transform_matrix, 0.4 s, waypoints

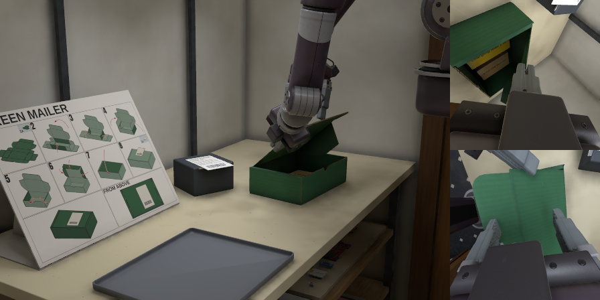R 470 20 203, -8 34 -94, 100 6 -6, 84. L 480 115 140, 62 -50 -61, 69 -1 72, 3. Base. Camera -277 1191 455, 63 -74 -24, -76 -65 0
right matrix: -0.035 0.996 -0.078 0.470 0.938 0.060 0.341 0.020 0.345 -0.061 -0.937 0.203; gripper: 0.084
left matrix: 0.367 0.694 0.619 0.480 0.866 -0.013 -0.499 0.115 -0.338 0.720 -0.606 0.140; gripper: 0.003
base: 0.000 0.000 0.000

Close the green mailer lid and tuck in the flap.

right matrix: -0.035 0.996 -0.082 0.454 0.939 0.061 0.339 0.019 0.343 -0.065 -0.937 0.165
left matrix: 0.363 0.698 0.617 0.482 0.866 -0.009 -0.499 0.115 -0.343 0.716 -0.608 0.140; gripper: 0.000
